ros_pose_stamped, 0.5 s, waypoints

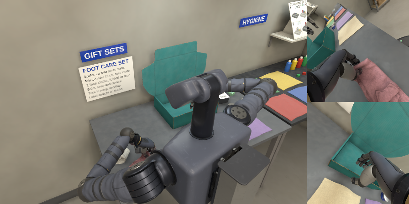R 484 -398 987, 0 0 -100, 98 -22 0, 46, tips 15 16 124, 21 78 126, 4 78 125, -13 78 122, -27 80 109. L 405 -19 851, 0 2 -100, 23 97 2, 5, tips 16 -40 123, 21 -59 125, 5 -59 125, -13 -55 122, -28 -56 109. Base. Camera -282 430 1809, 66 -48 -58, -61 -79 -3
right_pose: {position: {x: 0.4838, y: -0.3984, z: 0.9869}, orientation: {x: -0.780, y: -0.625, z: 0.002, w: 0.000}}
right_gripper: {position: 0.0463}
right_thumb: {thumb_x: 0.0148, thumb_y: 0.0164, thumb_z: 0.1243}
right_index: {index_x: 0.0210, index_y: 0.0777, index_z: 0.1255}
right_middle: {middle_x: 0.0039, middle_y: 0.0778, middle_z: 0.1252}
right_ring: {ring_x: -0.0125, ring_y: 0.0778, ring_z: 0.1218}
right_little: {little_x: -0.0275, little_y: 0.0798, little_z: 0.1094}
left_pose: {position: {x: 0.4046, y: -0.0191, z: 0.8510}, orientation: {x: -0.115, y: -0.993, z: -0.011, w: 0.000}}
left_gripper: {position: 0.0048}
left_thumb: {thumb_x: 0.0165, thumb_y: -0.0396, thumb_z: 0.1227}
left_index: {index_x: 0.0211, index_y: -0.0594, index_z: 0.1251}
left_middle: {middle_x: 0.0046, middle_y: -0.0595, middle_z: 0.1247}
left_ring: {ring_x: -0.0129, ring_y: -0.0552, ring_z: 0.1222}
left_little: {little_x: -0.0280, little_y: -0.0562, little_z: 0.1094}
base: {forward: 0.0000, left: 0.0000, turn_left: 0.000}

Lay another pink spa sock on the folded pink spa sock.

right_pose: {position: {x: 0.4837, y: -0.3985, z: 0.9868}, orientation: {x: -0.780, y: -0.625, z: 0.002, w: 0.000}}
right_gripper: {position: 0.0464}
right_thumb: {thumb_x: 0.0149, thumb_y: 0.0165, thumb_z: 0.1243}
right_index: {index_x: 0.0209, index_y: 0.0773, index_z: 0.1255}
right_middle: {middle_x: 0.0039, middle_y: 0.0773, middle_z: 0.1252}
right_ring: {ring_x: -0.0125, ring_y: 0.0779, ring_z: 0.1218}
right_little: {little_x: -0.0274, little_y: 0.0800, little_z: 0.1094}
left_pose: {position: {x: 0.4043, y: -0.0041, z: 0.8770}, orientation: {x: -0.078, y: -0.996, z: 0.030, w: 0.002}}
left_gripper: {position: 0.0000}
left_thumb: {thumb_x: 0.0175, thumb_y: -0.0536, thumb_z: 0.1167}
left_index: {index_x: 0.0208, index_y: -0.0503, index_z: 0.1218}
left_middle: {middle_x: 0.0046, middle_y: -0.0535, middle_z: 0.1227}
left_ring: {ring_x: -0.0126, ring_y: -0.0548, ring_z: 0.1213}
left_little: {little_x: -0.0280, little_y: -0.0559, little_z: 0.1094}
